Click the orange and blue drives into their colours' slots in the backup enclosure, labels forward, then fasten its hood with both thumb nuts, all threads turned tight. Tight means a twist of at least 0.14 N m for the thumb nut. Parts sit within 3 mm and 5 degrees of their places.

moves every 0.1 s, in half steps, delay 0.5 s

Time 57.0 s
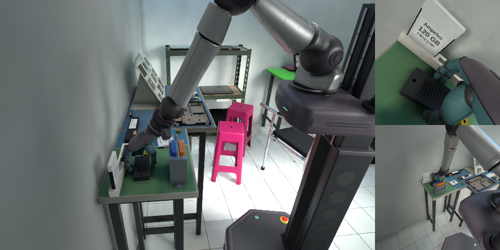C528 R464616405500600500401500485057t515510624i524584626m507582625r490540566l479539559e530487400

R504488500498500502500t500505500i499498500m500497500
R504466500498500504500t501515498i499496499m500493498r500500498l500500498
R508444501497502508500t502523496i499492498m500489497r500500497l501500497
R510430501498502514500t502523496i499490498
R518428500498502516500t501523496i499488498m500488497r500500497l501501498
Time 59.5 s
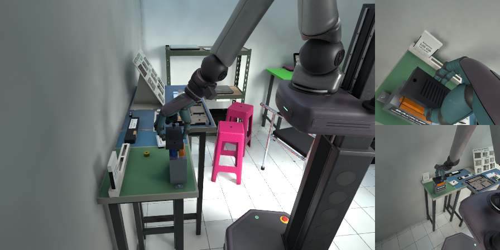C528 R493584402498600500401498490047t515515624i524577625m506577625r490543555l478542551e562455397

hold
R502500502
R502504500
R502508500502500500500
R502510500
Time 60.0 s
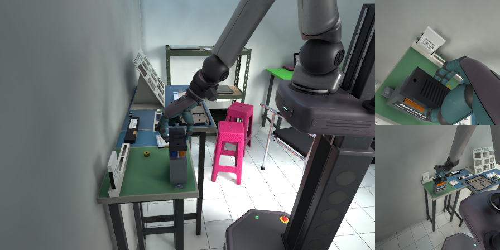C528 R495585402500600500400500490047t515515624i524577625m506577625r490543555l478542551e562455397

R502512502504498500500
R502512502
R502512502
R502512502t500523496
R504512502
R504512502
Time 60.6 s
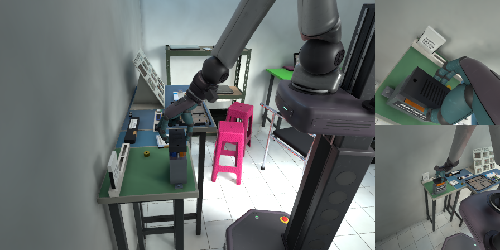C528 R495586401500600501400500490047t515515624i524577625m506577625r490543555l478542551e561456395

R502512500
R502512500
R502512500
R502512502
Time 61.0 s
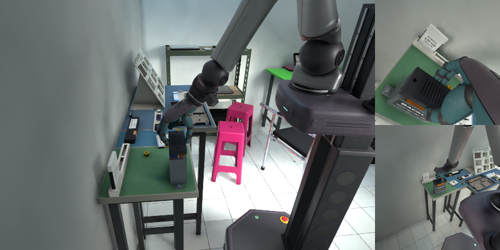C528 R495588402500600502401500489047t515515624i524577625m506577625r490543555l478542551e560458393

R502510502
hold
hold
hold
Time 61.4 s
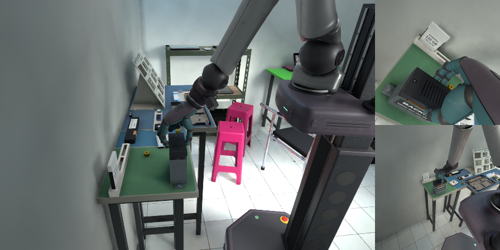C528 R495590402500600502401500489047t514515624i524577625m506577625r490543555l478542551e558460392

hold
R502500502t501512499i500495500m500494499
Rt501500500i500499500m500499500
Rt500498500i500502500m500502500
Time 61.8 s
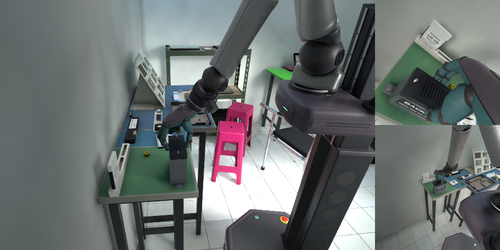C528 R495592402500600502401500489047t514515624i524577625m506577625r490543555l478542551e557461390

Rt500496500i500504500m500504500
R504498502t500494500i500508500m500509500r500499502l500499501
R504494502i500507500m500507500r500498506l501498505
R504482502500500502500t501498500r500499504l500499504
R504468500500500504500r500497504l501498504
R504456502497500510500r500499505l500499504
R504454502494500515500r500499505l501499504
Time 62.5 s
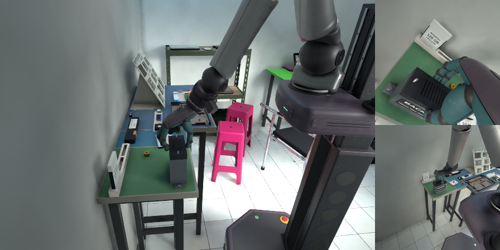C528 R495592402500600502401500489054t514511624i524580625m506580625r490543555l478542551e557462390

R504466502
R504480502r500500502
R502492502500500504500
Rl500500501
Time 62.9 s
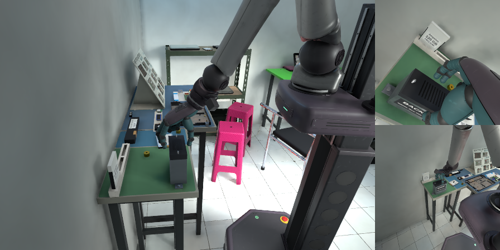C528 R495590402499600502401499489063t515507624i524585625m506586625r490541560l478540555e558460391

hold
hold
Ri500501500m500499500
Rt500495501i498506501m499488496
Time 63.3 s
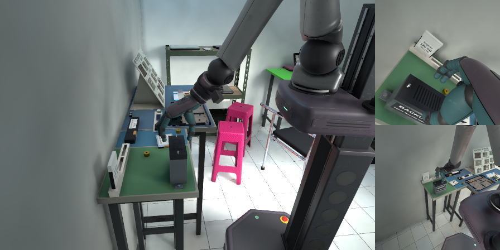C528 R495584402493600500401493489063t515508624i524586625m506586625r490540566l479539559e563457392

Rt500488500i495513500m499467479
Rt500483499i494516499m500462461
Rt500485498i493513497m501474457
Ri496507498m501490472
hold
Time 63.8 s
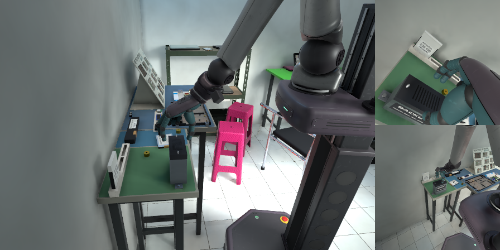C528 R495584402492600500401492489063t515508624i524586625m506586625r490540566l479539560e563457391

Rm500499496
Rm500500498
R503500512500500502500t500512502i499489502
R502502534499500508500e487512493
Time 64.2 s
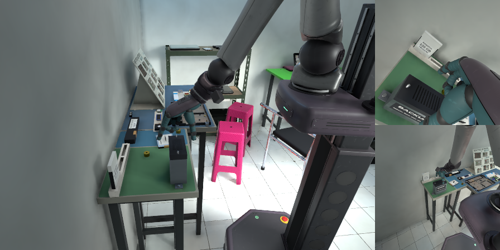C528 R495584402492600500401492489067t515493624i518602625m505548595r490540566l479539560e563457391

R504504557498502514500t500514501i500487501
R504508571498502518500t500510500i500490500
R504510577498502518500t500509499i500490499
R503514581500502516500t500510500i500490500
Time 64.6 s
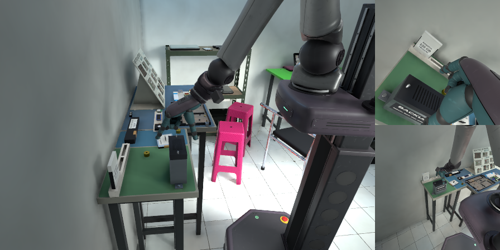C528 R495584402492600500401492489072t515488623i515605624m506544575r490540566l479539560e563457391

R501516583502502516500t500511500i500489500
R503520583502502514500t500511500i500488500
R503522585503502512500t500509500i500495500
R503522585503502510500t500507500i500495500e435550525
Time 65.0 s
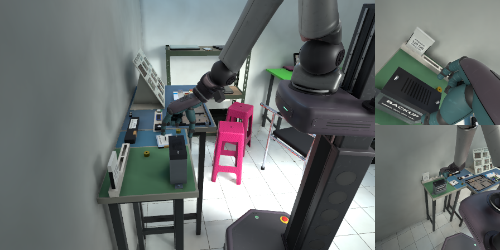C528 R495585410485599499402485490046t515505625i515588626m506544575r490540566l479539560e560459390

R501524587505502507500t501502499i501493499m500500499r500500499l500500499e439550527
R501526585506502505500t500502500i500497500m500500499r499500500l500501500e442550532
R501528585t500506499i500493499r500500499l500501499e444550538
R501530585504502500500t500501500i500501500m500500501r500500501l501500500e447548544
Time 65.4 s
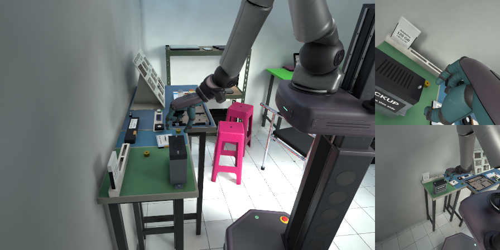C528 R494588423476597501403476491027t515517625i515575626m506544575r490540566l479539560e551465392

R499530584504502496500i500501500m500500501
R499532582505502494500l500500501
R499534582505502494500
R499536580503502492500
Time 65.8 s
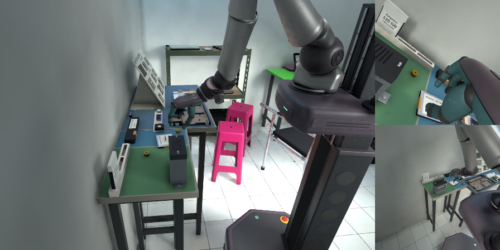C528 R494592437473596503404473491020t515522624i515570625m506543574r490540566l478539559e541473397

R499538578503502492500e465546548
R500542576501502492500e467548549
R500544572501502492500
R499546566
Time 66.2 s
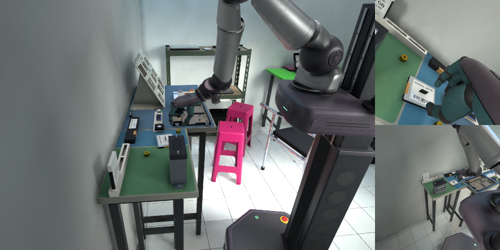C528 R494597450474597506404475491019t515523624i515570625m506543574r490540566l479539560e533480404

R500536552501502494500
R501524530
hold
R502502502500500500500
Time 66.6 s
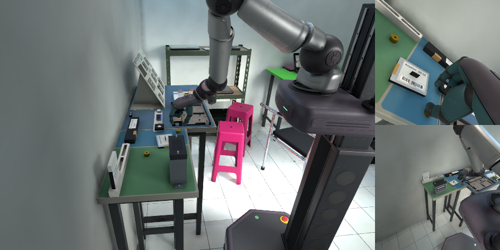C528 R494604463479597507402479492019t515523624i515570625m506543574r490540567l478539560e527487413

hold
hold
R500504502495500491500
R498510502492500483500
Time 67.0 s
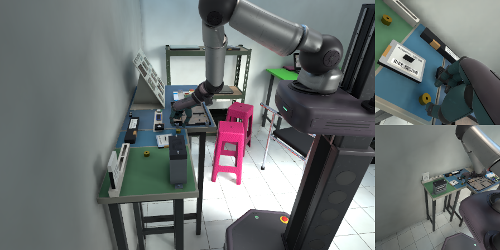C528 R493610471482598508402482493019t515523624i515570625m506543574r490540567l478539560e523494420

R496516504489500475500
R498520504489500473500
R498524504490500477500
R500526502
hold
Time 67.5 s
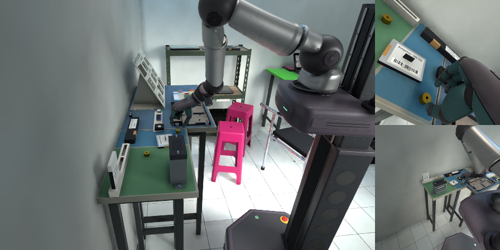C528 R493610471483598507402483493019t515523624i515570625m506543574r490540567l478539560e523494420

R502510500
R502502500500500498500
hold
hold
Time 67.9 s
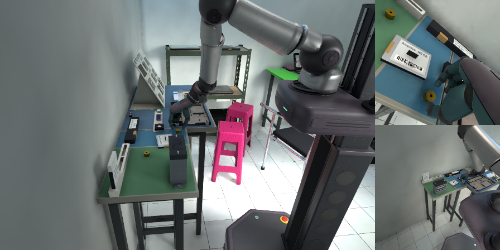C528 R493613471497600501400497493019t515523624i515570625m506543574r490540567l478539560e523493423

hold
R502502500t500505500i500496500
R500502500
Ri500496500
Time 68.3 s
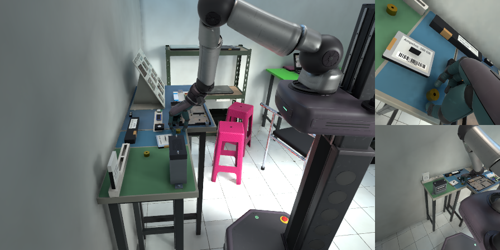C528 R493616471499600500400499494019t515523624i515570625m506543574r490540567l478539560e522495424

Rt500504500i500496500
R502500502i500496500
Rt500503500i500496500
Rt500501500i500495500
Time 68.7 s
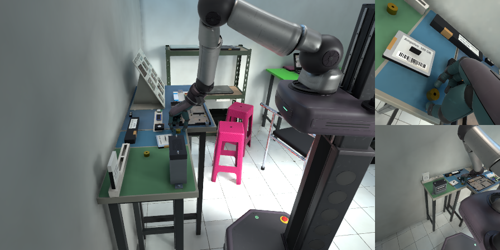C528 R493616471500600500400500493016t515525624i515569625m506543574r490540567l478539560e522495424

R502496500t500503499i500497499r500500499l500500499
R502478498502498502500t501508497i501492497m500500497r500500497l501500498e505490492
R503458494501496506500t501514496i502488496l501500497e511472487
R504440486503490508500t501514496i502488496m500500497r500500497e518458480
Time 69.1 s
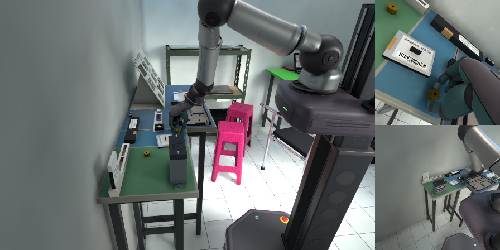C528 R493616471500600500400500493010t515529624i516564626m506543574r490540567l478539560e522495424

R505432476505486513500m500500497r500500497l501500497e523452474
R506434462505484513500m500500497r500500497e526452467
R505438452504482515500i501488496m500500497r500500497l500500498
R504442442505482513500m500500497r500500497l500500498
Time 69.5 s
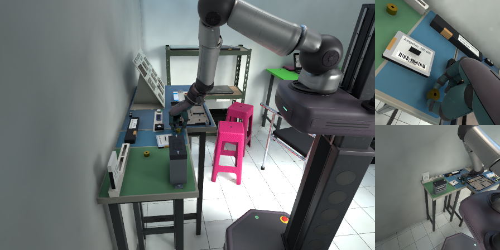C528 R493615471500600500400500493008t515530624i516562625m506544573r490540565l479539559e522495424

R505448436505480513500
R506452430503480510500i502488496m500500497r500501497l500501498
R504458428501480508500
R504462426502480504500m500500497l500501498
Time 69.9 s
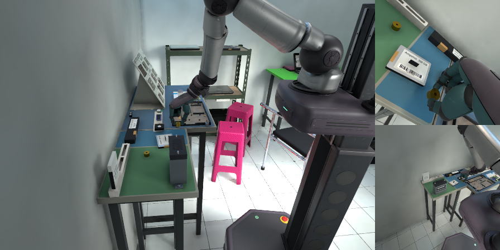C528 R493605467493600502401494486007t515531624i516562625m506544569r490540561l479539555e526487420

R504464424500480502500e537464456
R503466422500480500500m500501498r499501499l500501499
R505470420498480498500
R503474420499480494500
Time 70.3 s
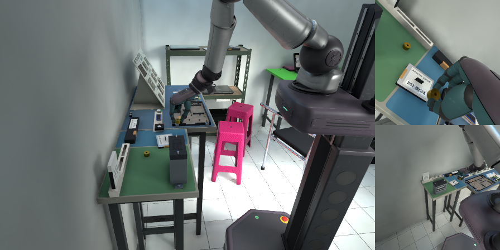C528 R493596456486599504404488475007t515531624i515562625m506544566r490540558l479540553e531480413

R503476420499480492500r500502499
R501478422499482490500
R501478422499482488500
R500480424499482488500e537474474
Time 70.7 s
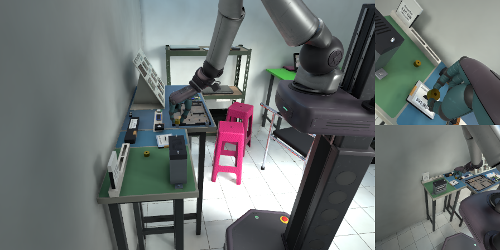C528 R494591444485599503408487464008t515531624i515562625m506544563r490541557l478541551e537473406

R502484426500482486500e533480473
R502488430500482486500
R501490438500484486500
R501492456
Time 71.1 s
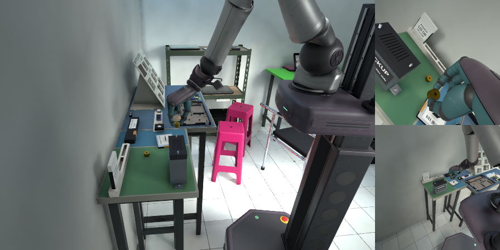C528 R494587430489599501412490454008t515531624i515562625m506545563r490543556l478541551e544467401

hold
hold
hold
hold
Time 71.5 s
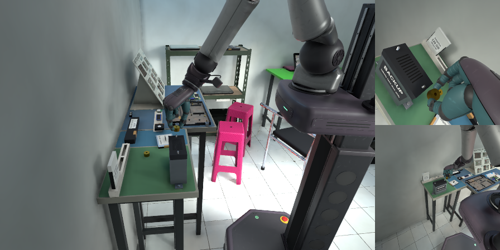C528 R494585418497600500416497446008t515531624i515562625m506545563r490543556l478541551e550464397

R502502502
R504506502502500502500
R504510502
R504510502502500502500
R504512502
R502512502
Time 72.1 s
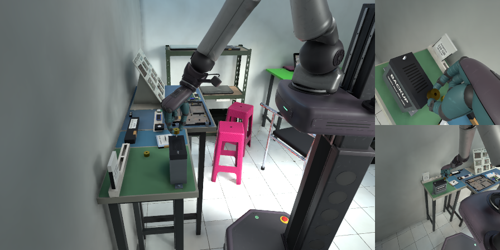C528 R494584414500600500418500443008t515531624i515562625m506545563r490543556l478541551e552462396

R502510500
hold
hold
hold
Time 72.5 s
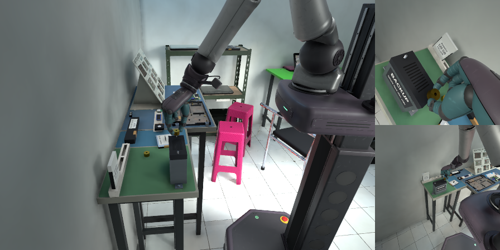C528 R494586414499600501418500443008t515531624i515562625m506545563r490543556l478541551e551463395

Rt501507498i501494498
R502502502t501500500i500499500
R502500502t500498500i500502500
R503500506498500498500t500496500i500504500
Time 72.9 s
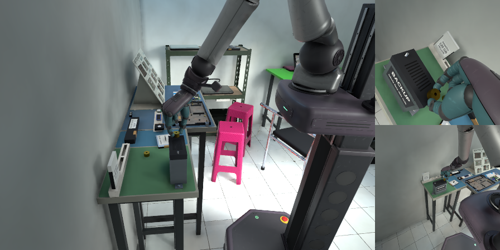C528 R494587414499600501418499443008t515531624i515562625m506545563r490543556l478541551e550465395

R514498520
R522498535
R524498541
R519500542
R522500535i501491499
R529500525i502488498
R532500505i502489498
R530500487i502492498e511496487
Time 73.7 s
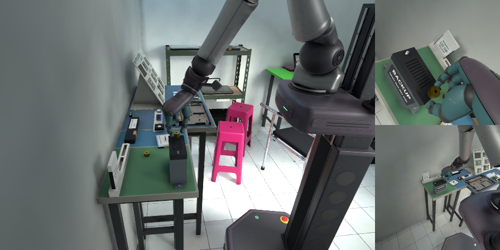C528 R495587415500600500418500443016t515526624i515570625m506545563r490543556l478541551e549464396

R517498476i500500501m500499502r500499502l500499502
R509500471t500499500i499505501m500499506r500498504
R501498472i499506501m500498504r500499503l501498505
R497500470i499508501m500499503l501499504
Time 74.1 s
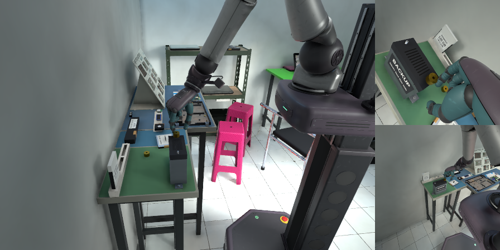C528 R498587421500600500418500443016t515526624i514570625m506545563r490543556l478541551e548464399

R487500474i499510502m500500502r500500502l501499502
R478500479i498511502l500500501
R472500499i498511502m500500502r500500502
R474500517i498508501m500500501r500500502
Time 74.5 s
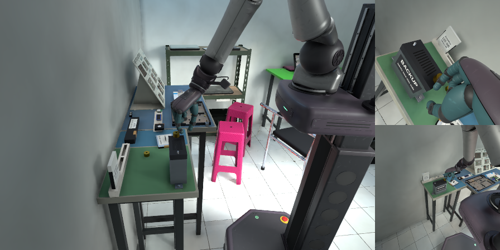C528 R502587419500600500418500443012t515526624i516562624m507544565r490542558l478541553e550463397

R485500530i499506501r500499501
R494500536i499502500
R502500536i500497500
R506500535i500494499
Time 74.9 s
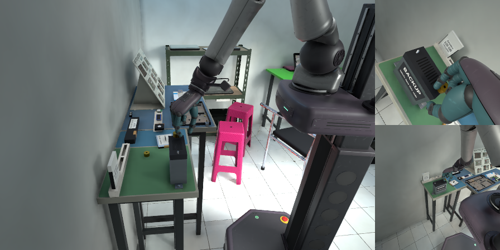C528 R501588414500600500418500443014t515525624i516565624m507543569r490541560l479539556e552463395

R515500532i501491499
R523500525i501489499
R531500507i502488499
R529498489i502490499
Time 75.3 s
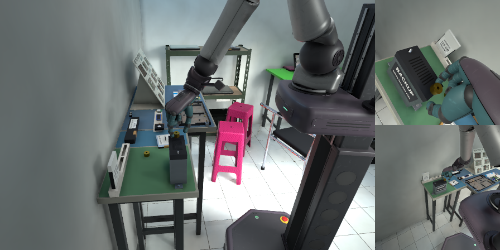C528 R497588416500600500418500443020t515525624i514578626m507543570r490541562l478539557e550464397

R521498474i502492499e514496483
R509500469
R501500470i501500500
R497500472i500503500
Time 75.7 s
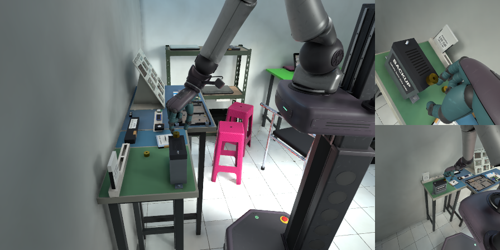C528 R498588421500600500418500443019t515525624i514574626m507543570r490541562l478539557e548464399

R491500475i499506501
R482500480i498508502
R474500499i498509502
R474500517i498509501
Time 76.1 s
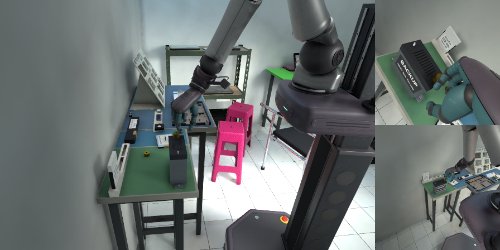C528 R502588418500600500418500443013t515525624i516562624m507543570r490541562l478539557e550463397

R482500532
R494498540i498505500
R504500539i499499500
R508500537i500495500
